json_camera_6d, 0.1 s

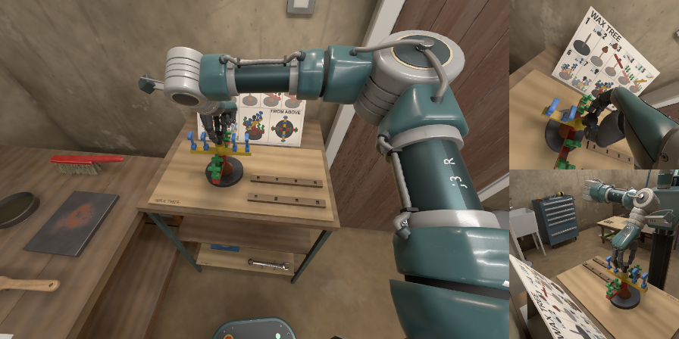R -104 -101 534, 0 66 75, 22 -73 65, 28, tips 15 25 124, 25 68 126, 7 68 126, -10 40 58, -22 40 52. Camera 1375, 0 -66 -75
{"arm": {"position": [-0.104, -0.101, 0.534], "rotation": [-0.975, -0.165, 0.150, 0.223, -0.729, 0.648], "gripper": 0.028, "thumb": [0.015, 0.025, 0.124], "index": [0.025, 0.068, 0.126], "middle": [0.007, 0.068, 0.126], "ring": [-0.010, 0.040, 0.058], "little": [-0.022, 0.040, 0.052]}}

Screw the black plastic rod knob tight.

{"arm": {"position": [-0.103, -0.101, 0.535], "rotation": [-0.958, 0.216, -0.188, -0.286, -0.715, 0.637], "gripper": 0.031, "thumb": [0.015, 0.023, 0.124], "index": [0.025, 0.069, 0.125], "middle": [0.007, 0.071, 0.125], "ring": [-0.010, 0.041, 0.058], "little": [-0.021, 0.040, 0.053]}}
